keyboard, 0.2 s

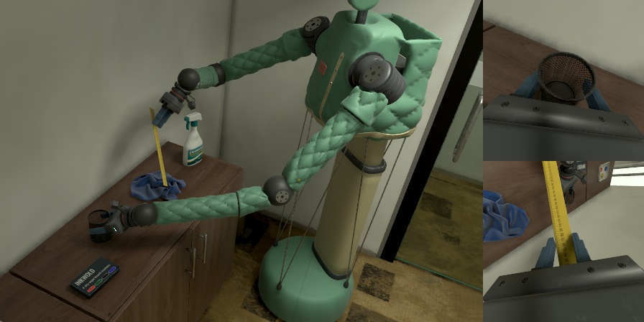R -235 904 1514, -51 72 -46, -28 -65 -71, 33. L -421 1214 1263, -87 45 19, 20 -1 98, 78. Camera 1276, 6 57 82, 100 -10 0

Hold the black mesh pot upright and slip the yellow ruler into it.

R> a32 r12 s24 i5 q5 j5 x6 L> s1 x3
